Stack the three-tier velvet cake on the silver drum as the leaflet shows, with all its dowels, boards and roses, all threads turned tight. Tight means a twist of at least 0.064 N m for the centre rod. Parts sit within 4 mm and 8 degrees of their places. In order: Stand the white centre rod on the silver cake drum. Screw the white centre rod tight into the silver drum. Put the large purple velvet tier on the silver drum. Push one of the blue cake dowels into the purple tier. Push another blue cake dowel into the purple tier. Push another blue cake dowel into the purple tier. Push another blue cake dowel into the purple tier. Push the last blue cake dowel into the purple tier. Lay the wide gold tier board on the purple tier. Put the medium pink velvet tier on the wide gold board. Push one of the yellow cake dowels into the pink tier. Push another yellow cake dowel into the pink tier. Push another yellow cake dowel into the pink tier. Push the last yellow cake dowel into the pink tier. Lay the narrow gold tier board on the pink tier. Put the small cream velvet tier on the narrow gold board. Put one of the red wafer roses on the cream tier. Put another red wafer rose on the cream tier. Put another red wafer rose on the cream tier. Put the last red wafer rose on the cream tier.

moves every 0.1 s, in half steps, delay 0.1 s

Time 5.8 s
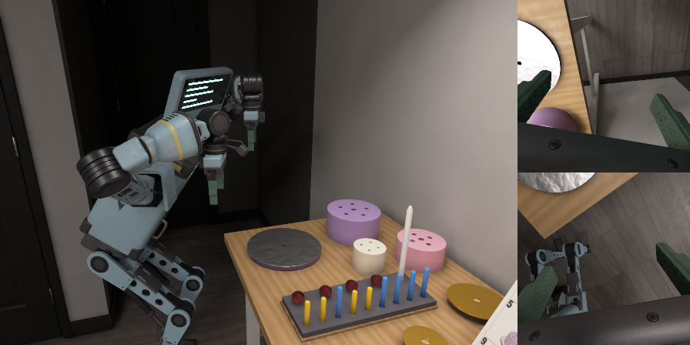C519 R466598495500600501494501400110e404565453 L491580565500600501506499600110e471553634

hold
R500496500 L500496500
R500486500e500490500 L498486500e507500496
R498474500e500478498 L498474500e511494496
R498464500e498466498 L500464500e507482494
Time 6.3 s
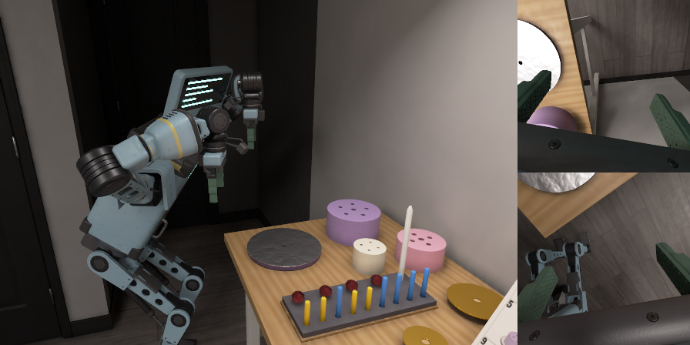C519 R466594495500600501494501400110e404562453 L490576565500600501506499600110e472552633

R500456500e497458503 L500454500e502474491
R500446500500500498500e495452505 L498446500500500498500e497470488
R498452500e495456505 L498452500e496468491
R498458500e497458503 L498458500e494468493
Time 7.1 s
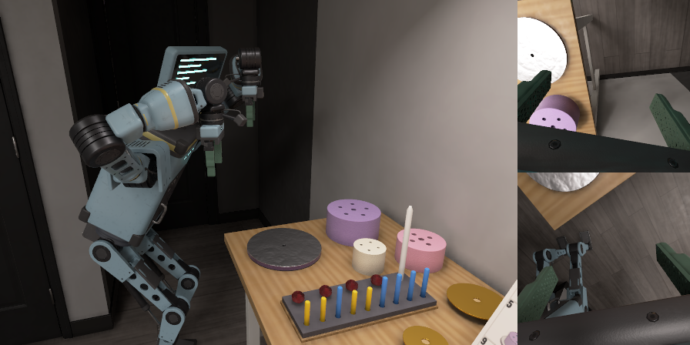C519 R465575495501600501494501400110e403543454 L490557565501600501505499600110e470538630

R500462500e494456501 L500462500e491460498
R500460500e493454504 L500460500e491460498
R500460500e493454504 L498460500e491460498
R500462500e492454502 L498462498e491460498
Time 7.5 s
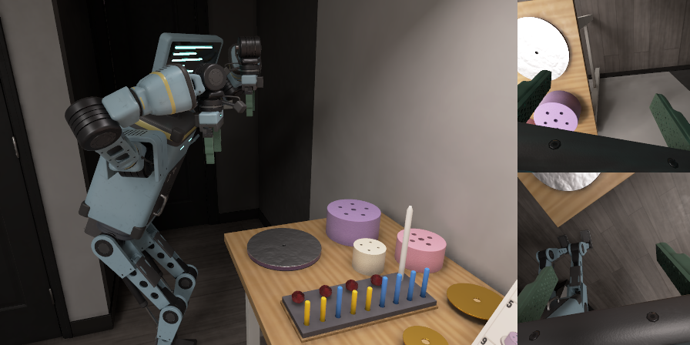C519 R465566495501600501494501400110e402533455 L490548565501600501505499600110e468529630

R500460500e493450504 L500460500e489458496
R500460500e491448504 L500460500e487458497
R500464500e493450504 L502464500e487462497
R502472500e493450504 L504472499e489466498
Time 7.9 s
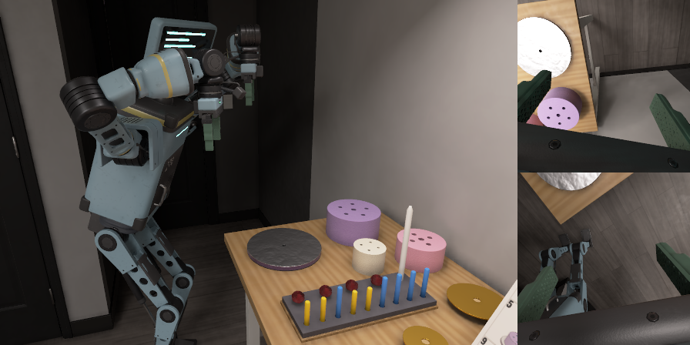C519 R465557495501600501494501400110e400522456 L489539565501600501506499600110e465520629

R504484499e497458503 L506486501e494476499
R504498499500500502500 L506500501500500502500e500492498
L506506501
R502502500 L502502500
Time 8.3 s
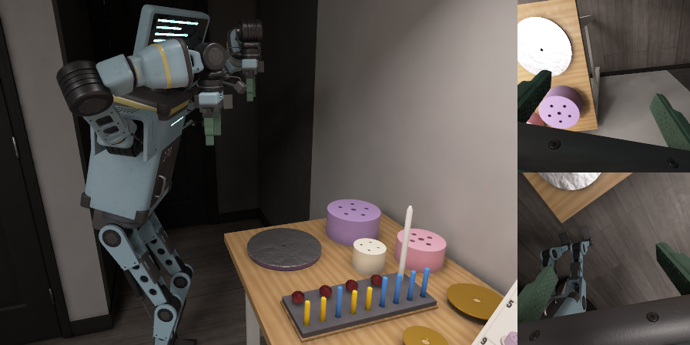C519 R466557495499600501494501400110e400517456 L491539565499600501506499600110e465518629

hold
hold
R498496500
hold
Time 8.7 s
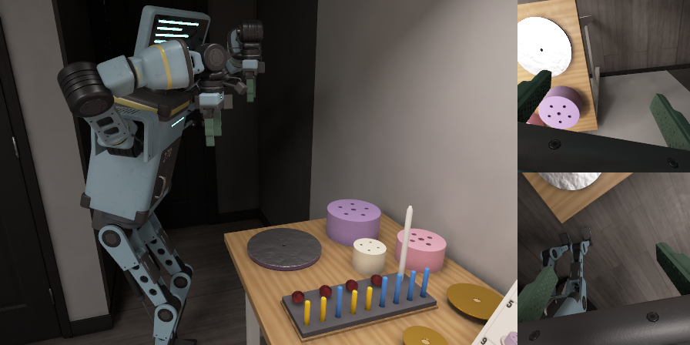C519 R466556495500600501494501400110e400517456 L491538565500600501506499600110e465517629

L499498496498500500500
L496498493494500501500
L496500491491498504500
L496498489489498504500e499496515
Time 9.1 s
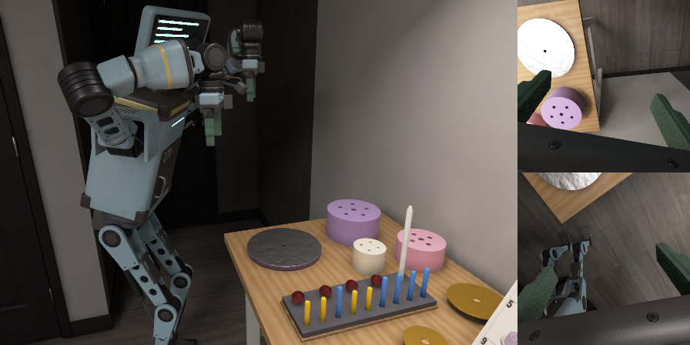C519 R466556495500600501494501400110e400517456 L490538564499600497505503600110e465518629

L492496483485498505500e499492515
L490496480481498506500e504496518
L489496478479498509500e506500517
L489492476478496511500e504500520
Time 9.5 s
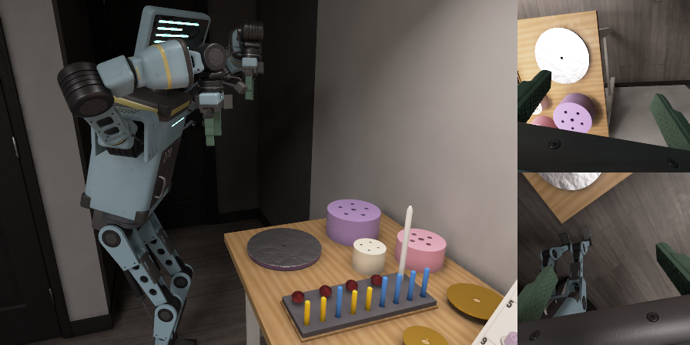C519 R466556495500600501494501400110e400517456 L488537560494598483503517599110e466517633

L484488471474494514500e505500522
L481484469470492515500e506498527
L481480469469492517500e506500529
L479472470468490521500e503498532
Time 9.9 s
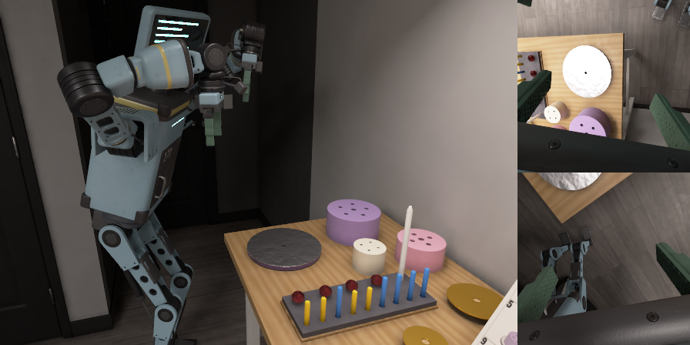C519 R466556495500600501494501400110e400517456 L484534553484591462495537593110e467517638

L477466470465488526500e505500534
L478460472465486528500e506502536
L478452472464484530500e506502536
L482446475462482535500e502500540
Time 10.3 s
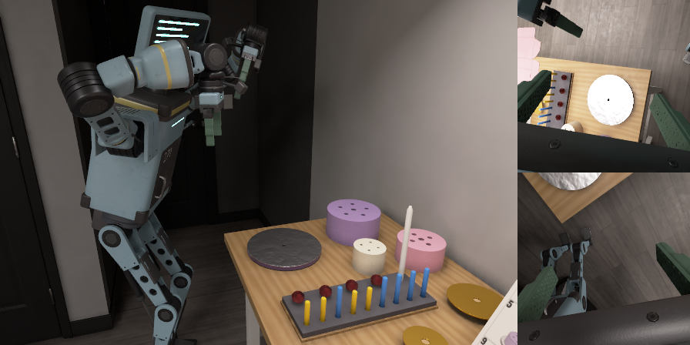C519 R466556495500600501494501400110e400517456 L479525546472573438475557578110e468517646

L490442480461480539500e503502542
L493432485462478541500e505506542
L500428492463476547500e503508544
L512426497464474551500e501508545
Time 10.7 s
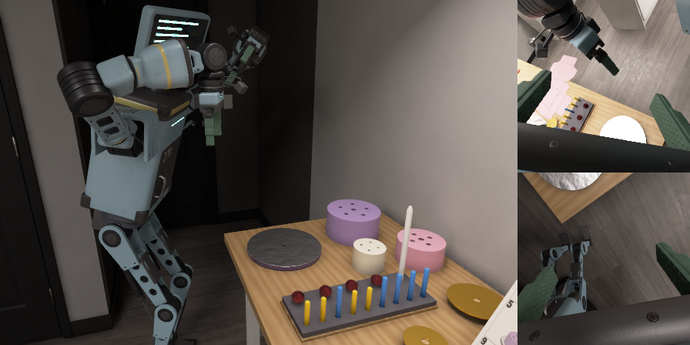C519 R466556495500600501494501400110e400517456 L478509543467537413439562550110e468518655

L522424506464472553500e497502546
L534426515465470557500e498508549
L546430523466468560500e496508550
L560442530467468564500e496512550
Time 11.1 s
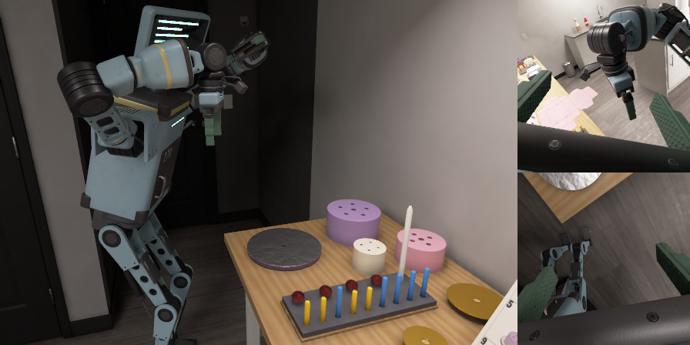C519 R466556495500600501494501400110e400517456 L485495545478505402411540522110e468519666

L572450540469466566500e494510548
L584466550471464567500e492510549
L590480558474464571500
L593500564475462573500
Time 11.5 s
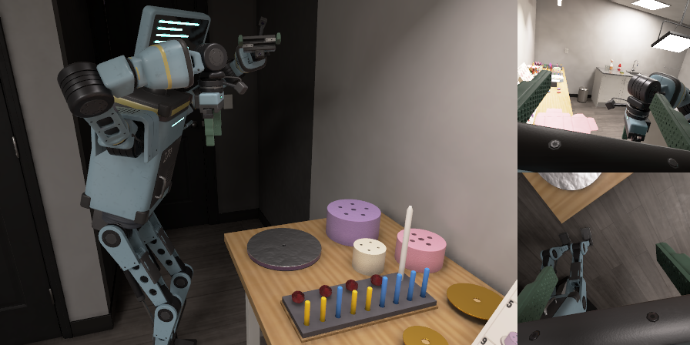C519 R466556495500600501494501400110e400517456 L503487556511480403401490491110e466521677

L595520572477460572500
L595540580479460572500
L590556587481460574500e483512547
L583572593483460573500e485516544
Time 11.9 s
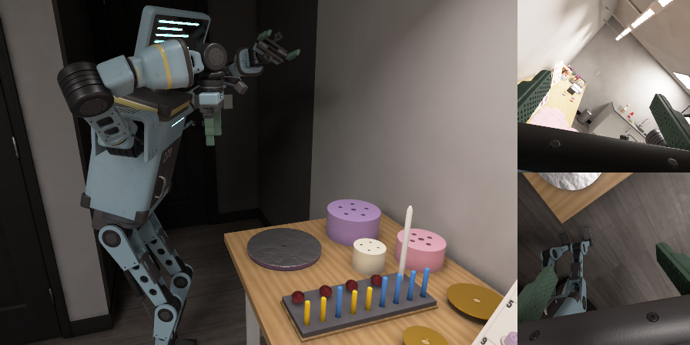C519 R466556495500600501494501400110e400517456 L524496573551482416429436470110e463524687

L574586599485458573500e485520544
L563596605487458572500e483518543
L547602606488460570500e480516541
L531604608490460568500e480516539
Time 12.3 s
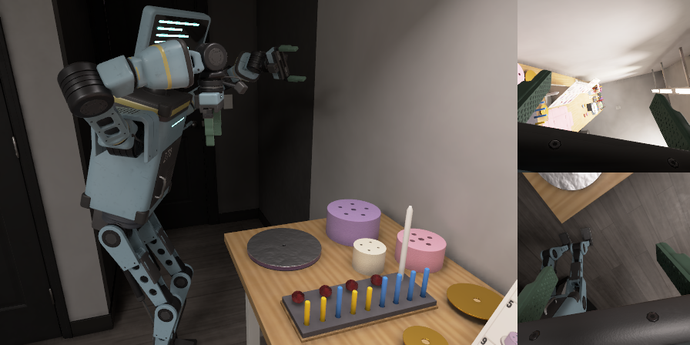C519 R466556495500600501494501400110e400517456 L538516596577511437484408465110e459529697

L512608604492460567500e483522536
L495608599494464567500
L479606592497468564500
L465600585499470562500
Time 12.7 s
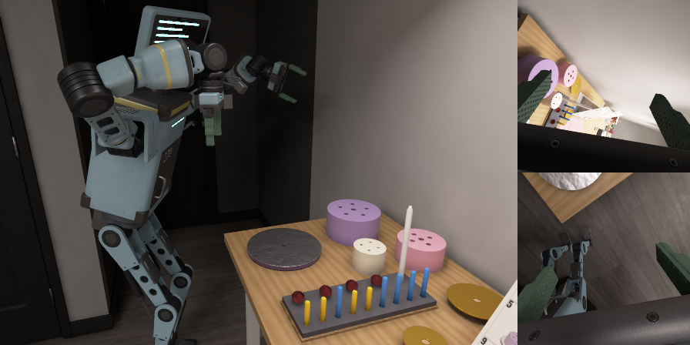C519 R466556495500600501494501400110e400517456 L537540619577548458540413473110e455533705

L451594578500472559500
L440588572502476557500
L434578563503480553500
L431568558505484550500
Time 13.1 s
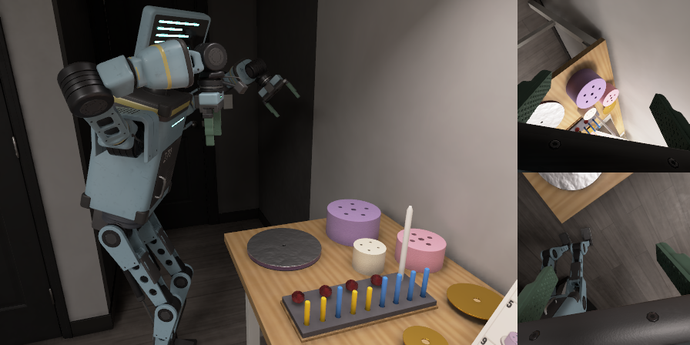C519 R466556495500600501494501400110e400517456 L524560635556578472577439484110e450537711

L429556552504486548500
L428548546503488544500
L431538541504490540500
L436530536506492536500
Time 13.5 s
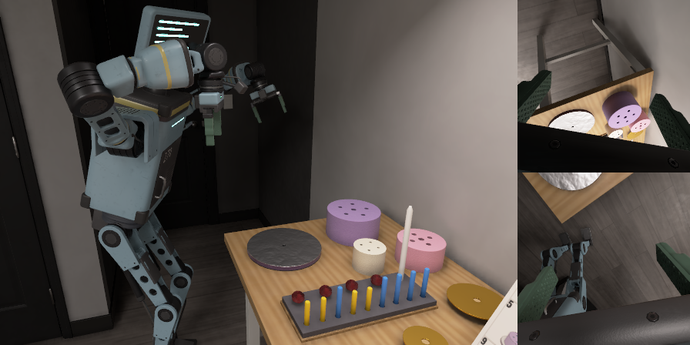C519 R466556495500600501494501400110e400517456 L508570646529593478594469491110e446540716

L441524531505494532500
L447518528504496528500
L454514522505498523500
L461510519504498520500
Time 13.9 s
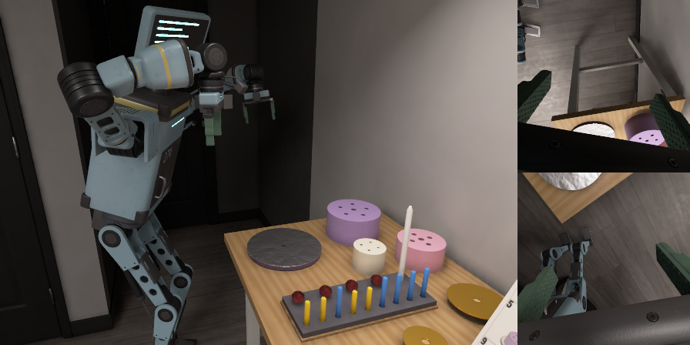C519 R466556495500600501494501400110e400517456 L495575653507598483599491494110e443542719

L468506515503498516500
L478504511503498512500
L485504507500500508500
L493502504
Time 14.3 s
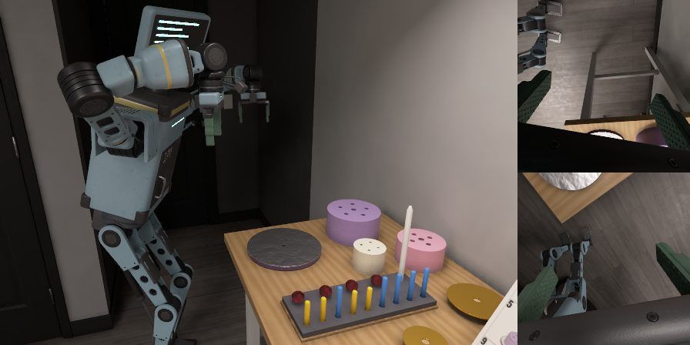C519 R466556495500600501494501400110e400517456 L491576655500599484600499494110e442543720

L498500502500500502500
L500500500
hold
hold
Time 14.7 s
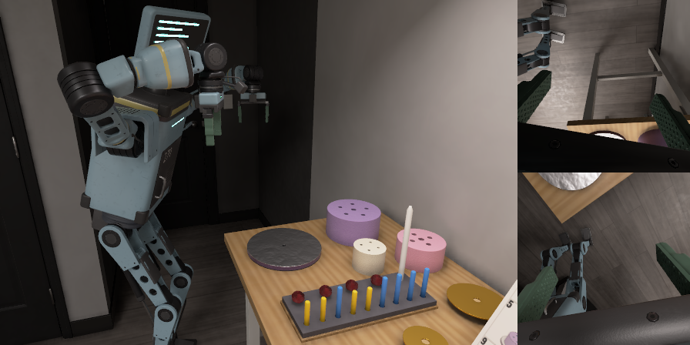C519 R466556495500600501494501400110e400517456 L490576655499599484600500495110e442543720

hold
R500500502
R501500506504502499500
R500500510510504498500e493500497
R501500514513506495500e489502496 Le504506499
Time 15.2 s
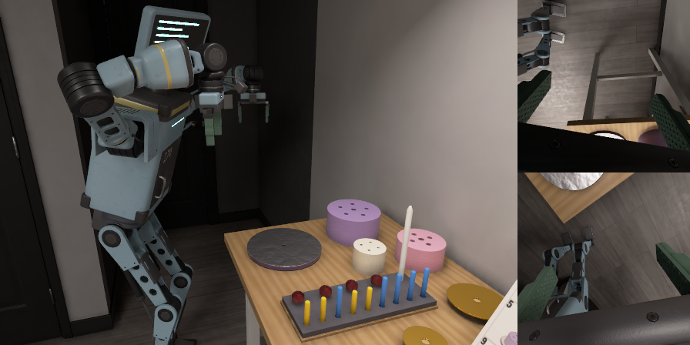C519 R466556496501600504492504400110e399517456 L490576655499599484600500495110e442542720

R502500518515508495500e489504496
R503500524520510496500e489508496
R504494528523512493500e485508495
R505492532527514492500e484510491
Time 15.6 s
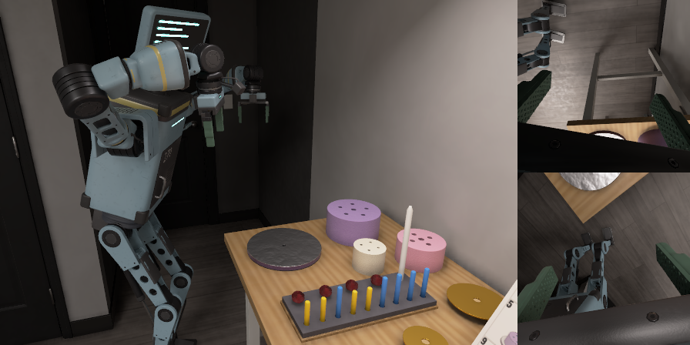C519 R467555501506598518485519403110e397518455 L490576655499599484600500495110e442544720

R506488536531516493500e482510492
R508484539535518492500e480512492
R511480543540520494500e479518490
R511470543543522493500e477518489
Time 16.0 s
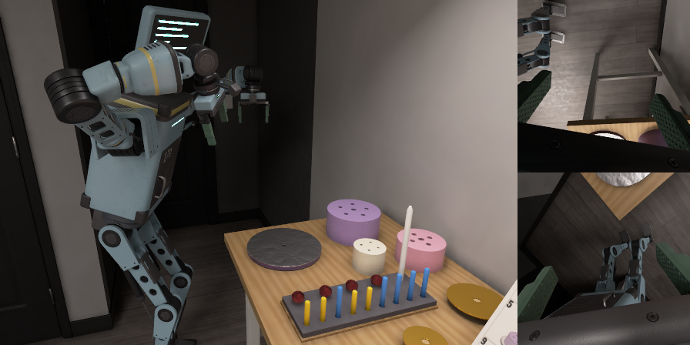C519 R469551511517588545472548417110e392521453 L490576655499599484600500495110e442544720

R511462543548526494500e477522487
R513452542553528497500e477522489
R517448539555528499500e479526488
R520438535559528500500e479528488
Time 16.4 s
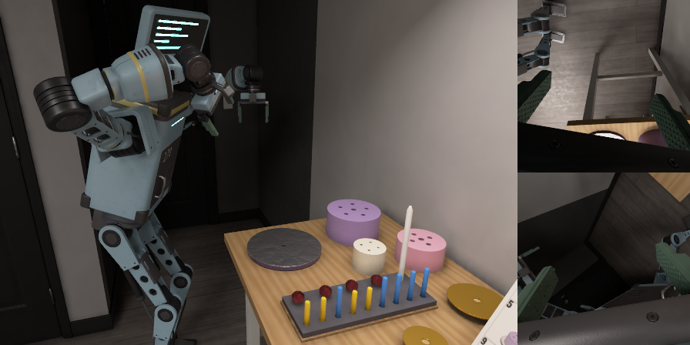C519 R472541519530567568460573445110e387526451 L490576655499599484600500495110e442544720

R520428526564530503500e479530488
R520422516567530506500e481532488
R522418508572530509500e483534487
R525416495574530513500e487536486
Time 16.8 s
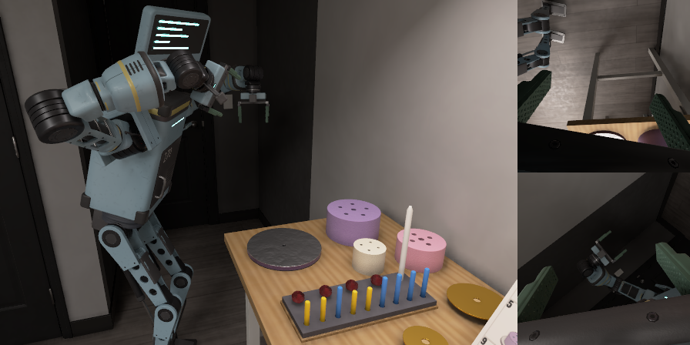C519 R476524523546528584449586499110e383532448 L490576655499599484600500495110e442544720

R526416480575528517500e489538488
R528420467578526520500e493540487
R532430456581526524500e496540489
R533438446582524528500e498538490
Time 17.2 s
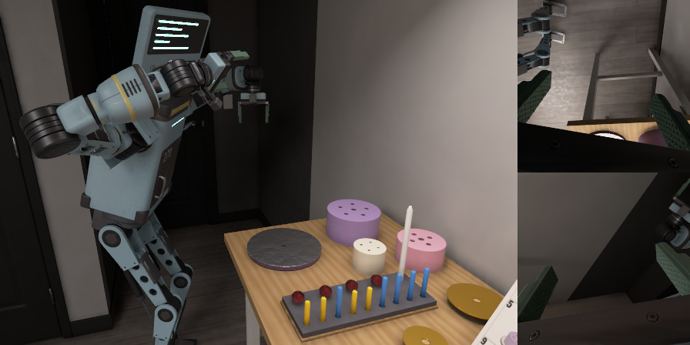C519 R483507515563487577443560556110e381540446 L490576655499599484600500494110e442543720

R536454437582520531500e502540489
R535464433583518535500
R537482433582516540500
R537502435581514542500
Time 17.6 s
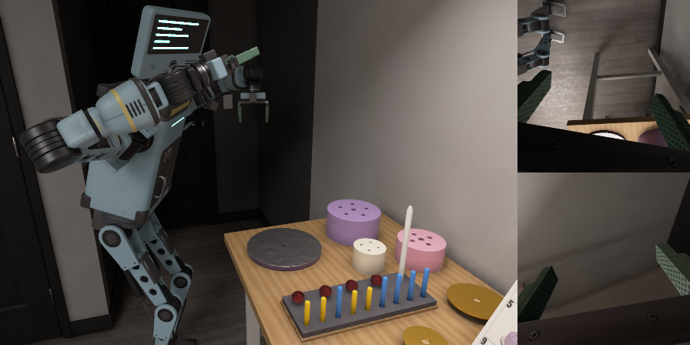C519 R491500501579466550445497584110e382548444 L490576655499599484600500494110e442543720

R535518441579512544500e515536493
R531532454573510546500e517534492
R528546467563508548500e520522496
R522554479556506549500e520520496
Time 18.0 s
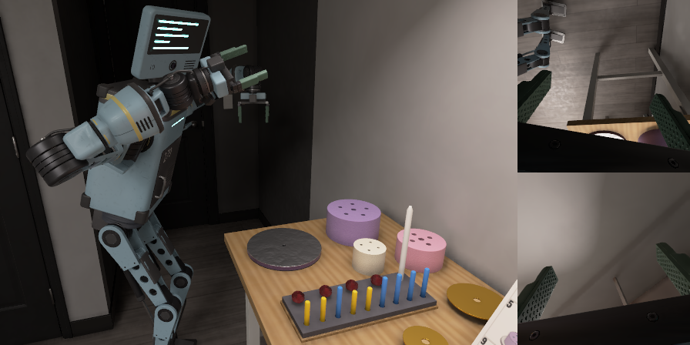C519 R497507490593476526464436568110e385554443 L490576655499599484600500495110e442543720

R516562490548504551500e524518497
R513570501542500552500e528514498
R510574510536498556500
R509582521529494559500
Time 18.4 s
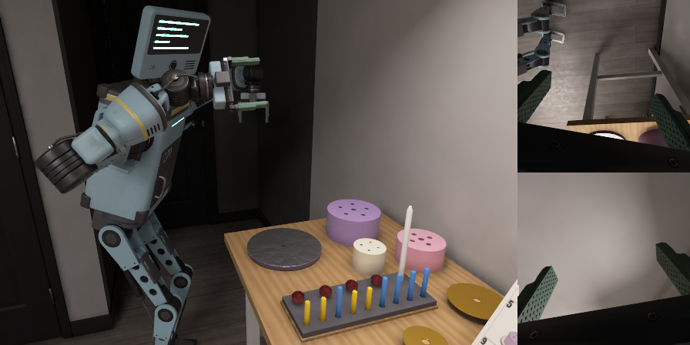C519 R500522490597507521498409542110e391558442 L490576655499599484600500495110e442544720

R505590534523488561500e553512501
R506592546517484562500e562504503
R509594553509482563500e578502510
R513596561503480563500e592498517
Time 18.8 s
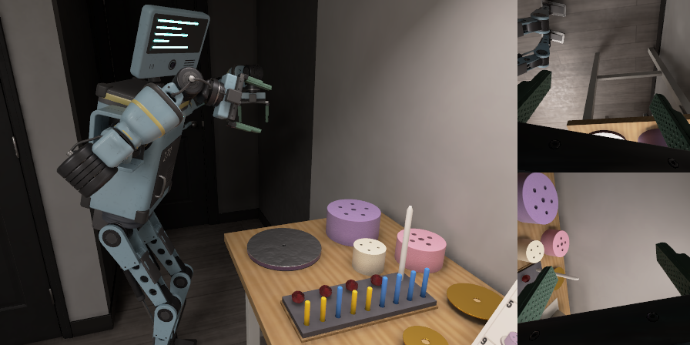C519 R501542500581547535537413532110e405560443 L490576655499599484600500494110e442543720

R515584562498482558500e591492522
R514574556492484551500e585486527
R511566551489488543500e576482529
R507558543486490538500e568480530
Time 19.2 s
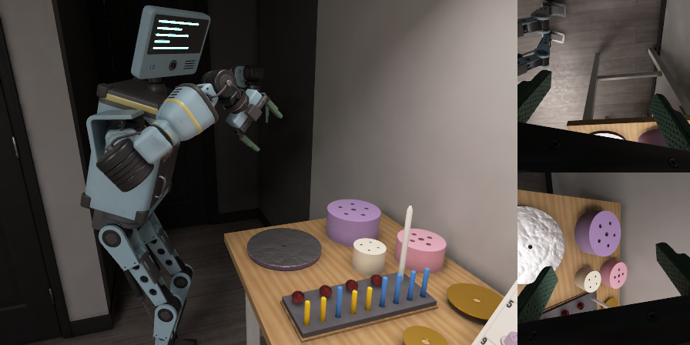C519 R504559512552575540563435541110e424557449 L490576655499599484600500495110e442543720

R504552538483492534500e562478532
R503544534482494532500e556474533
R500536529480496529500e548470533
R496532521479496527500e544472534
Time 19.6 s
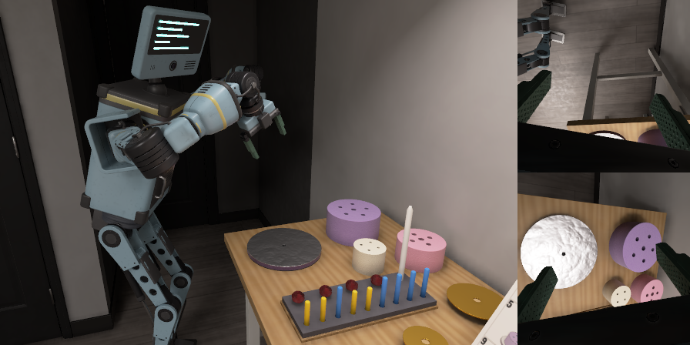C519 R504569520529591531575459552110e436551456 L490576655499599484600500495110e442544720

R496526517480496523500e538470533
R497524513480498521500e533472532
R496518509479498519500e529472531
R495514505481500516500e524476528
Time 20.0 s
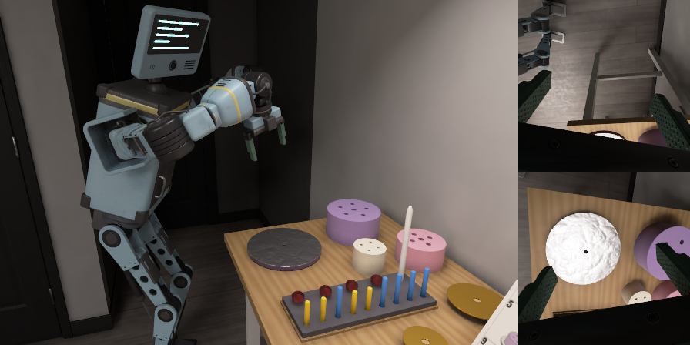C519 R503574523512598517578480559110e444545463 L490576655499599484600500494110e442543720

R495510503483500514500e519482523
R496506501486500511500e517478523
R496504501488500509500
R496502501489500506500
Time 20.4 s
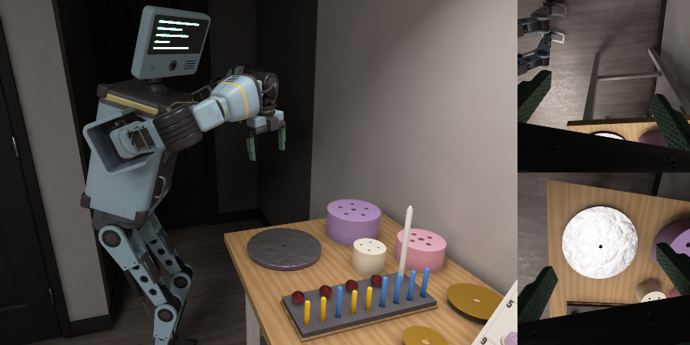C519 R502576523503600505580495560110e448541468 L490576655499599484600500494110e442544720

R498504500491502506500
hold
R500500500496500501500
hold
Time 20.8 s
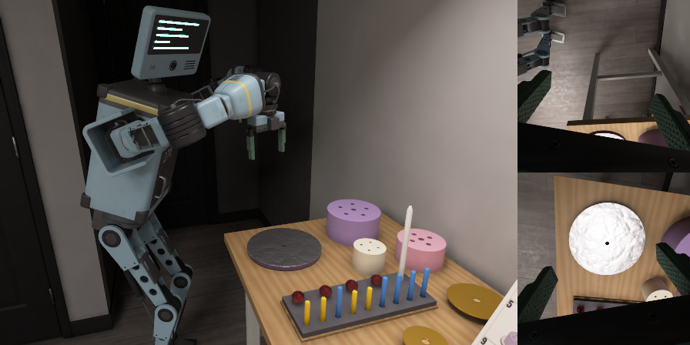C519 R502576523500600500580500560110e449540470 L490576655499599484600500494110e442544720

hold
hold
B500499500
B500497502
B501493503
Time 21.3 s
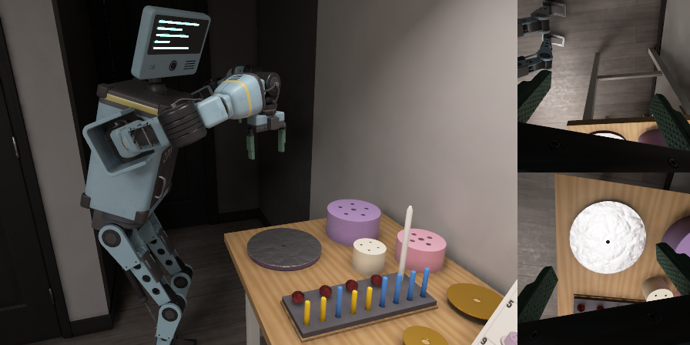C519 R502576523500600499580500560110e450540470 L490576655499599484600500495110e442544719

B501490505
B501486507
B502483508
B502480510
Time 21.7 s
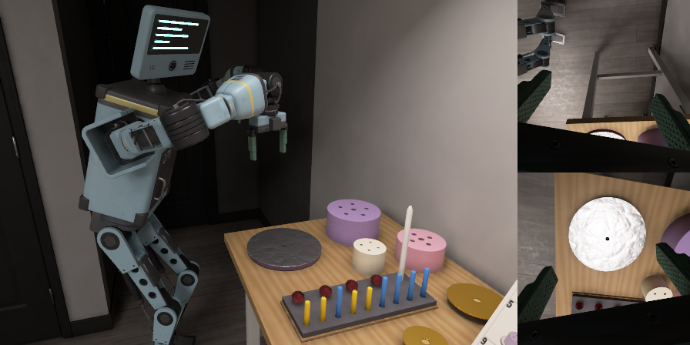C519 R503576519500600499579500562110e452540465 L489576651500599484600500497110e440544714

B502477511
B503474513
B503472514
B503469515
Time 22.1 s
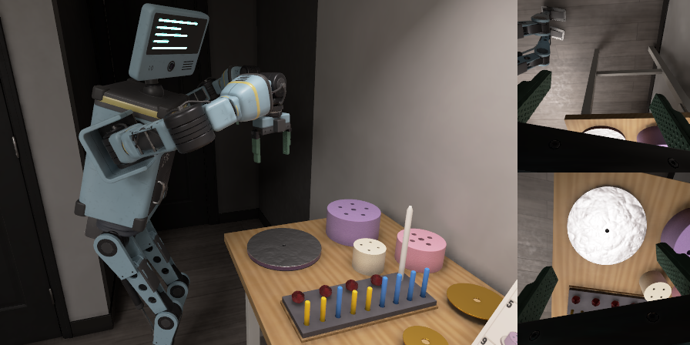C519 R507576512500600500576500565110e458540457 L487576643500599484600500501110e435544705

B503467515
B504466516
B504465517
B504463518
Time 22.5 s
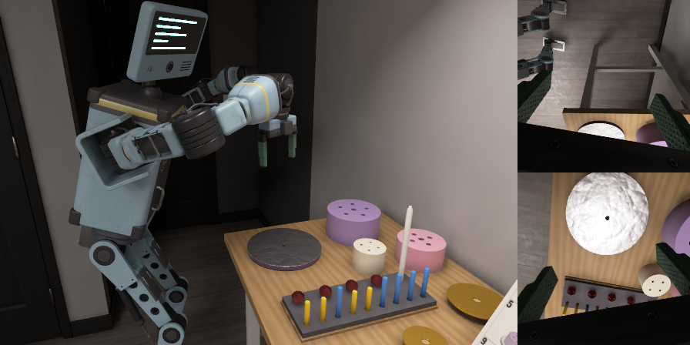C519 R511576503500600500573500568110e465540445 L485576634501599484600500506110e431544692

R500500500 B504463518
B504462519
B504462519
B504463518
